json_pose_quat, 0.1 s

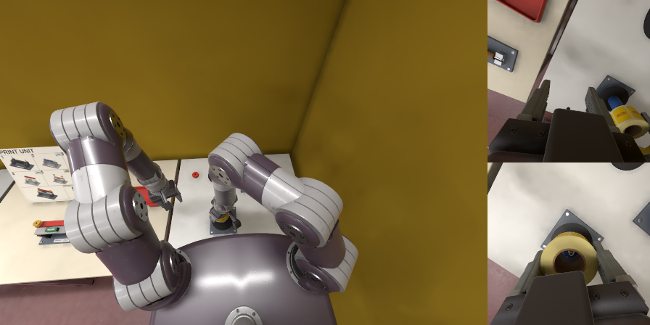R 309 77 128, 18 19 -97, 73 -69 0, 79. L 350 277 181, 0 0 -100, 29 -96 0, 62. Base. Camera 14 -4 907, 58 -5 -82, -8 -100 0
{"right": {"position": [0.309, 0.077, 0.128], "rotation": [0.050, -0.910, -0.393, -0.121], "gripper": 0.079}, "left": {"position": [0.350, 0.277, 0.181], "rotation": [0.001, 0.989, 0.148, 0.002], "gripper": 0.062}, "base": [0.000, 0.000, 0.000]}

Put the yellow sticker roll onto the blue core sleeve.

{"right": {"position": [0.309, 0.077, 0.106], "rotation": [0.050, -0.910, -0.393, -0.122], "gripper": 0.073}, "left": {"position": [0.350, 0.278, 0.181]}}
